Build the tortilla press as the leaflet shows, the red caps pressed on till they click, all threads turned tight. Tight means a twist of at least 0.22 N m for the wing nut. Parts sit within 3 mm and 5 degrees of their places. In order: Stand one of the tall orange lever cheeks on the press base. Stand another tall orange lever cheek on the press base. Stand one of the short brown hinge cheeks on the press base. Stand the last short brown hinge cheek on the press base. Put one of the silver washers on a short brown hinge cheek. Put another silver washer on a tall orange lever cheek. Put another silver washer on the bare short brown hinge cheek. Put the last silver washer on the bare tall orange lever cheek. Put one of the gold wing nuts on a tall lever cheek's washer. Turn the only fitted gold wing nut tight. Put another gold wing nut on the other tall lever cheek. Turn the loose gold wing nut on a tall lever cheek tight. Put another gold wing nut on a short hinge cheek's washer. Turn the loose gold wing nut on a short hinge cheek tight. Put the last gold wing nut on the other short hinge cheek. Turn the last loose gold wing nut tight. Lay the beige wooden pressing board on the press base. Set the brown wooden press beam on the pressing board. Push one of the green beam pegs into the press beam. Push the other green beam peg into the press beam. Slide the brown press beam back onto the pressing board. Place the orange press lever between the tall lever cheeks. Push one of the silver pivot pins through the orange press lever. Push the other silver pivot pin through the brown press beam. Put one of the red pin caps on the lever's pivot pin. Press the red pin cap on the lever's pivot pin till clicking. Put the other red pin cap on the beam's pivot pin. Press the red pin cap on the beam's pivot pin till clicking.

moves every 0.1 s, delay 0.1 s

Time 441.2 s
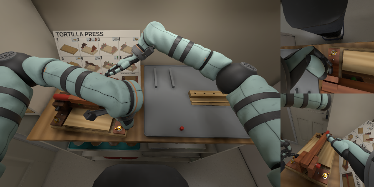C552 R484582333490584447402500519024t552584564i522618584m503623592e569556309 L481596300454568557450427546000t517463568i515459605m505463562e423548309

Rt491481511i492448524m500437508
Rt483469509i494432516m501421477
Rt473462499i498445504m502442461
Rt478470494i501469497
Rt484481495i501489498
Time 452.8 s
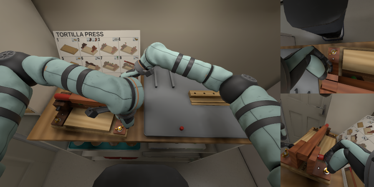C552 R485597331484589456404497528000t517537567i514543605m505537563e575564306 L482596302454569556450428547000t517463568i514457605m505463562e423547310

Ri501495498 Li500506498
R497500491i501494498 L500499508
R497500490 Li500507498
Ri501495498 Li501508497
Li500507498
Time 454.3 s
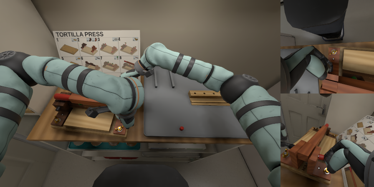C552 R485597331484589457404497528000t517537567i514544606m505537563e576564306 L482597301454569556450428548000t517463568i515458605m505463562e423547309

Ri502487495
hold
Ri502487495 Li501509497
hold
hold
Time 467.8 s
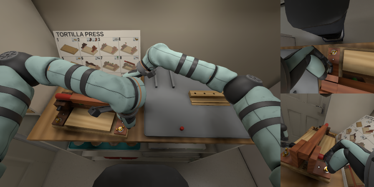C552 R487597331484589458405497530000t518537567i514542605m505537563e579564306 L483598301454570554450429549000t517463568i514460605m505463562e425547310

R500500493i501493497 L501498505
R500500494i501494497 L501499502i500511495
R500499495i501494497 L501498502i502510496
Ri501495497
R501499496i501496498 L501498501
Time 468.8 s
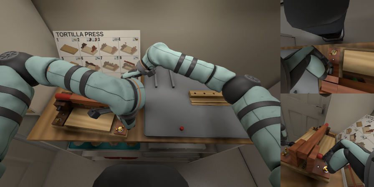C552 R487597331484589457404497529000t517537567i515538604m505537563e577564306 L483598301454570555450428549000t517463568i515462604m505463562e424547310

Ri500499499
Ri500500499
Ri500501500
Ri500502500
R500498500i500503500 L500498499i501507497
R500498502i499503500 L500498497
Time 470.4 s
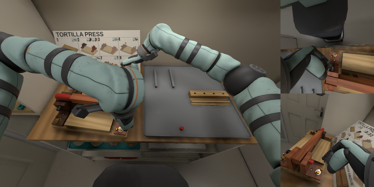C552 R488583337484589457404497528000t517537567i515538604m505537563e575556308 L482584295454569555450428548000t517463568i515461604m505463562e425534309

L500498499
hold
hold
Rt500500504i499505502
Rt499497518i497519504
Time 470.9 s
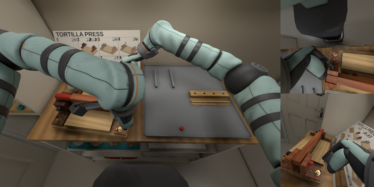C552 R488582337484589457404497528000t517537568i515539604m505537563e575555308 L482583295454570555450428548000t517463568i515460605m505463562e425533309

Rt497481534i497536503
Rt496462532i499541498
Rt497458519i501532496
Rt498468504i501519496
hold
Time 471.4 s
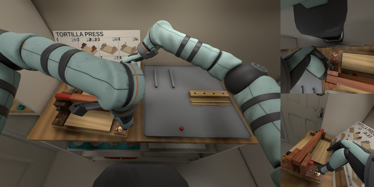C552 R488582337484589457404497528047t513500605i513583606m505537563e575555308 L482583295454570555450428548000t517463568i515460605m505463562e425533309

hold
L492498504498493498500
L483498509496484496500
L476498512495478493500
L471497515494474491500
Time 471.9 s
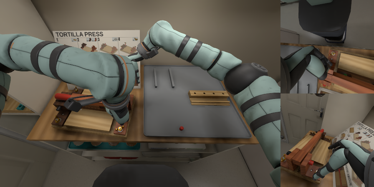C552 R488582337484589457404497528060t513490603i513589604m505537563e575555308 L477583298449574544439433542000t517463568i515460605m505463562e418534307

L469497516494472491500e452510476
L468497516495472490500e456510472
L469497516497472490500e458507469
L469497516499472490500e461505466
L468497515500472489500
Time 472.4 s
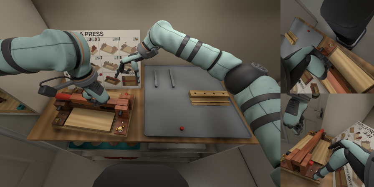C552 R488582337484589457404497528060t513490603i513589604m505537563e575555308 L460582306451587508413451507000t517463568i515460605m505463562e393538293

L468497515500472489500
L468497515501472490500
L468497515503472490500
L469497514504472490500
L469497513505472490500
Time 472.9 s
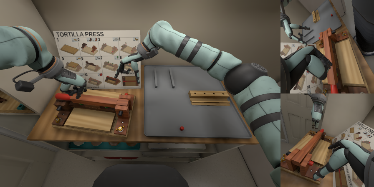C552 R488582337484589457404497528060t513490603i513589604m505537563e575555308 L442582315473595489414470457000t517463568i515460605m505463562e376537270

L469497513507472491500
L468498513508472492500
L469497513508473493500
L471497512509474494500
L476498509508478495500
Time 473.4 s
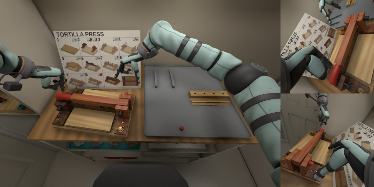C552 R488582337485589457404497528060t513490603i513589604m505537563e575556308 L424581324495600493446491416000t517463568i515460605m505463562e371528250

L483498506506484497500
L492498503503492499500
L499498500501498500500
hold
hold
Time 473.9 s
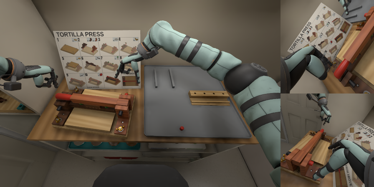C552 R488582337485589457404497528060t513490603i513589604m505537563e575556308 L418581326500600500464499407000t517463568i515460605m505463562e371524243

hold
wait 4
B496500500
B485500500
B470500500
B458500499
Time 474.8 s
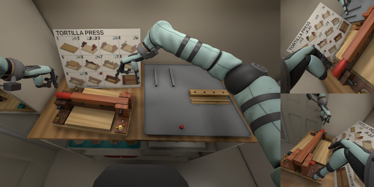C553 R488583336485589456404497528060t513490603i513589604m505537563e575555307 L418582325500600499464499407000t517463568i515460605m505463562e371523242

L501495491 B449500499
B446500499
B449500500
B458500500
B471500499
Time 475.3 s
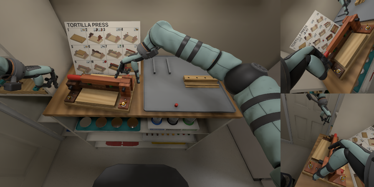C552 R488582338485589457404497528060t513490603i513589604m505537563e575556313 L418581327500600500464500407000t517463568i515460605m505463562e371524248

B486500499
hold
hold
hold
hold
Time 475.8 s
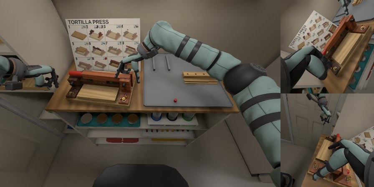C552 R488583338484589456404497528060t513490603i513589604m505537563e575556307 L418582327500600499464499407000t517463568i515460605m505463562e371524243

hold
hold
hold
hold
hold
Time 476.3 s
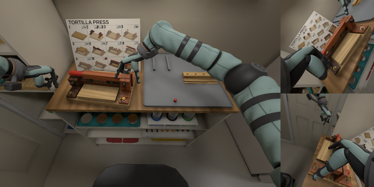C552 R488582337485589457404497528060t513490603i513589604m505537563e575556308 L418581327500600500464499407000t517463568i515460605m505463562e371524244

R513504498509500498500t500504501i500499500
R527509495518500495500t500511501i500494501
R538512494524500492500t500515501i500489501
R544517494529500491500t500513500i500485501
R546519495531500491500t500511500i500486501
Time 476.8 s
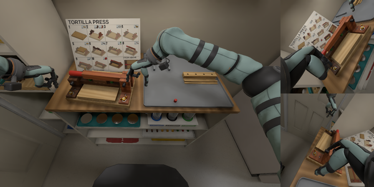C552 R501588337493599485404498528044t513502605i513580605m505537563e587555305 L418581326500600500464500407000t517463568i515460605m505463562e371524243

R546519495531500490500t500512500i500487500
R545520495531500490500t500512500i500488500
R545521495531500490500t500505500i500490500
R545521495531500490500t500502500i500495500
R545521495531501490500t500502500i500497500
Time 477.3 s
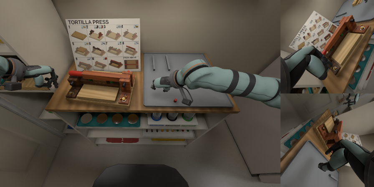C552 R526600336511589544404499527020t513516605i513561606m505537563e611560289 L418581327500600500464499407000t517463568i515460605m505463562e371524244

R545521496532501491500i500496499
R543522497530500491500t501512498i501486497m500500498
R531524497521500493500t500503499i500497499m500500499
R516524498512500496500t499499500i499504501m500500501
R506514500506500498500t499496501m500500501
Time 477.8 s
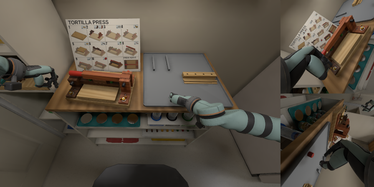C552 R547612336522556580404499527010t513522604i514553604m505537561e625573265 L418581327500600500464499407000t517463568i515460605m505463562e371524244

hold
hold
hold
hold
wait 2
R501498500
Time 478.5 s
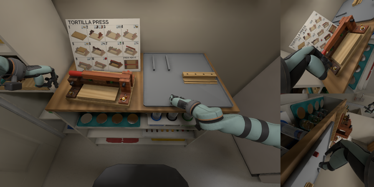C552 R548614336523553582404500527016t512519605i513559606m505537562e625577262 L418581327499600500464499407000t517463568i515460605m505463562e371524244

hold
hold
hold
R500507499
R500514499
R500514499
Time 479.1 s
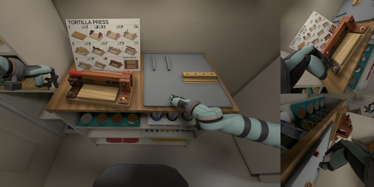C552 R548616336523553582404500527016t512519605i513559606m505537562e625577262 L418581327500600500464499407000t517463568i515460605m505463562e371524244

R501511499
R501506499
hold
hold
hold
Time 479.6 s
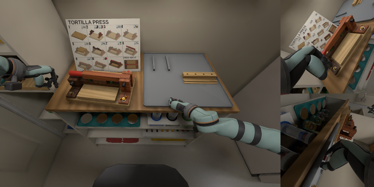C552 R548621336523553582404500527016t512519605i513559606m505537562e624581261 L418581327500600500464499407000t517463568i515460605m505463562e371524244

R499498498
Rt500505500i500496500
Rt500507500i500491500
R500499499t500507500i500494500
Rt500506500i501493500
Rt500505500i501495500
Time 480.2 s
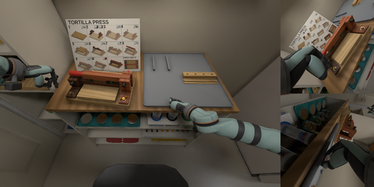C552 R548621336523553582404500527007t513525605i513553606m505537562e624581261 L418581327500600500464499407000t517463568i515460605m505463562e371524244

Rt501503499i501495499
Rt501508497i501491496m500500498
Rt501513495i502487494m500500497
hold
Rt501514496i502487496m500500497
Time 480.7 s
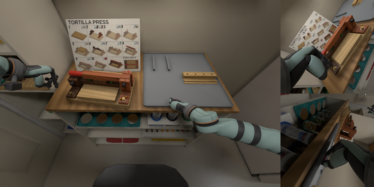C552 R548621336523553582404500527004t513527604i513550605m505537561e624581261 L418581327500600500464499407000t517463568i515460605m505463562e371524244

hold
Rm500500497
hold
R500496499
R500486500499501500500m500500497
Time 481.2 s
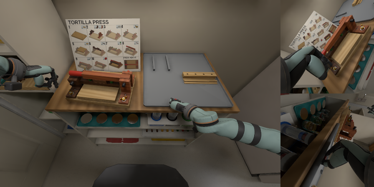C552 R548621336523553582404500527004t513527604i513550606m506537557e624581261 L418581327500600500464499407000t517463568i515460605m505463562e371524244

R498475502496501501500
R493471507486502504500
R488472511476503507500m500501498
R485474513472504509500
R485476514471504510500
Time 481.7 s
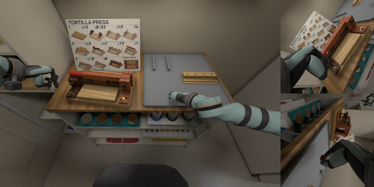C552 R545610339522570568405500530004t513527604i513550606m506537554e623569271 L418581327499600500464499407000t517463568i515460605m505463562e371524244

R485477514470504510500
R485477513470504511500
R485478513471504512500
R485479514471505512500
R485480514472505513500
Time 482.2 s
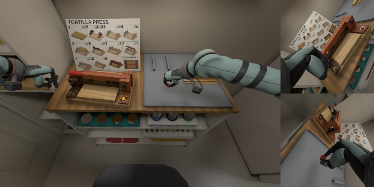C552 R536599346508598519407500538004t513527604i513550606m506538553e614553288 L418581327499600500464499407000t517463568i515460605m505463562e371524244

R485480513472504514500
R486480513472504514500
R486481512474504513500
R489485510479503511500
R492489507485503508500
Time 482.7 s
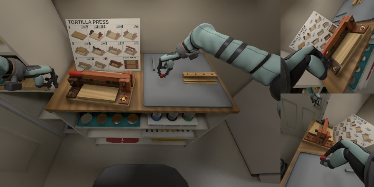C552 R527588352483593466411500545004t513527604i513550606m506538553e599552299 L418581326499600500464499407000t517463568i515460605m505463562e371524243

R496493503492502505500e487506506
Re494506503
hold
hold
hold
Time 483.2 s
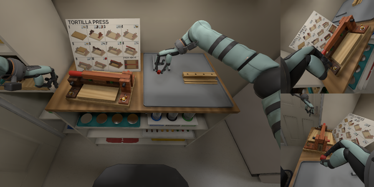C552 R524586354475585453412499547004t513527604i513550606m506538553e593554302 L418581326500600500464499407000t517463568i515460605m505463562e371524243

hold
hold
R502499498
hold
R501499499
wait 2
B502502502
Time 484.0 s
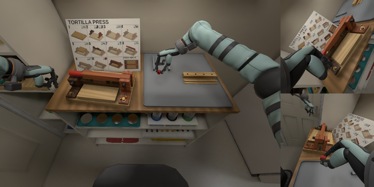C552 R524586354474585454412499547004t513527604i513550606m506538553e593554302 L418581326500600500464499407000t517463568i515460605m505463562e371524243

B506510509
B513520519
B520530528
B525539535
B529546541
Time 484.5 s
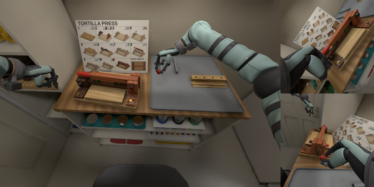C552 R523586355474585454412499547004t513527604i513550606m506538553e591554304 L417580327499600500464500407000t517463568i515460605m505463562e369524245

R498498498500500499500 B532550545
B533552547
B532552547
B530550545
B528544540
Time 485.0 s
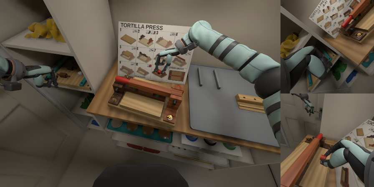C552 R525586353475585453412500547004t513527604i513550606m506538553e594554301 L418581326500600499464499407000t517463568i515460605m505463562e371524243

B524537534
B519529527
B512519518
B506509508
hold
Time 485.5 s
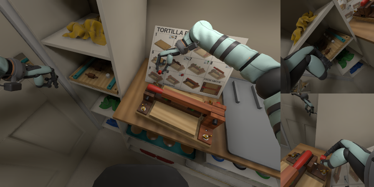C553 R526586353475585453412500547004t513527604i513550606m506538553e596554300 L419582326500600499464499407000t517463568i515460605m505463562e373523242

hold
hold
hold
R497499501
hold
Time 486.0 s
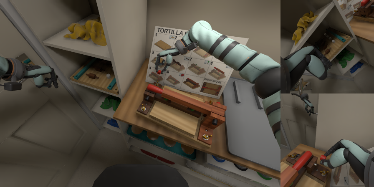C552 R524586354475585454412500547004t513527604i513550606m506538553e593554302 L418581327499600500464499407000t517463568i515460605m505463562e370524244

hold
Rt502513496
hold
R501499499 L502499499
R500507499 L511501498500507502500
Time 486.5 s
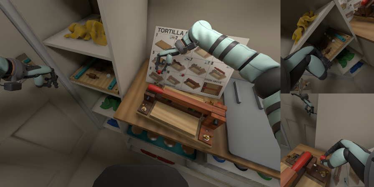C552 R524586354475585454412500547004t513527604i513550606m506538553e593554302 L418581326499600500464499407000t517463568i515460605m505463562e371524243

R500517499 L525504497499515504500
R500528499 L539506496499523506500
R500535499 L548508495500529508500
R500531498 L552509494501531509500
R501522498500500500500 L552509494502531508500
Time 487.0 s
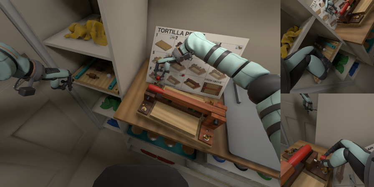C552 R524598354475585453412500547004t513527604i513550606m506538553e592561301 L434585325490600501435494424000t517463568i515460605m505463562e371533256

R500512498 L552509493503531508500
R500503498 L552509493504530507500
L551509493505531506500
R501498499 L551509493506531506500
L551509493506531506500
